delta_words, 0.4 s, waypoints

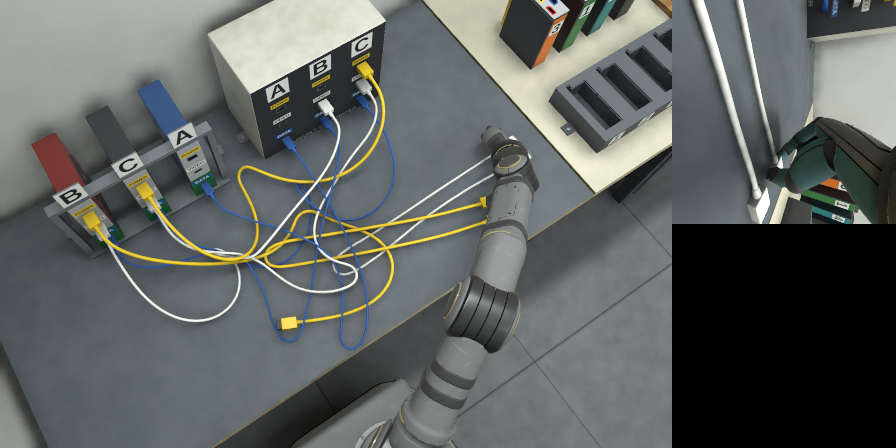R 340 1116 634, 54 76 36, -55 0 84, 6, tips 12 26 104, 13 52 105, 5 37 57. Base. Camera 1127, 0 92 38, 100 0 0

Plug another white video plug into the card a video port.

R left 3 up 17 near 1 close 6t504527487i505474488m500500498 B500499500
